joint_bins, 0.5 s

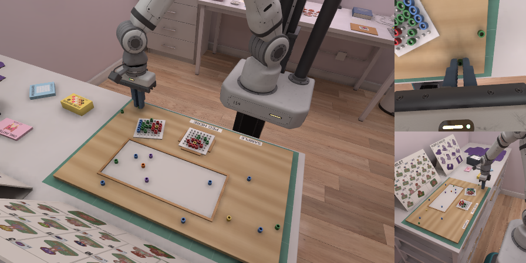R joints 40 28 112 0 41 -43, 435 -313 34, -1 0 -100, 7 -100 0, 9. Torso joints 410. Camera 944 99 528, -68 -26 -69, -43 90 8

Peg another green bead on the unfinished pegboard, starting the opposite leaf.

128 121 126 128 137 128 16 128
